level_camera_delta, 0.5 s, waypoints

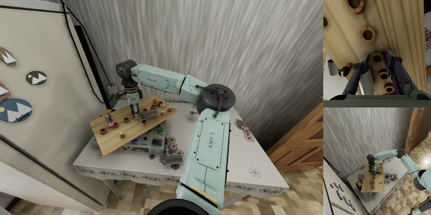R -144 399 457, 0 100 0, -34 0 94, 43. Base. Head 20 38. Camera 564, 0 62 79, 100 0 0

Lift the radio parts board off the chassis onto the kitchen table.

R500502500500500500476 B500500500
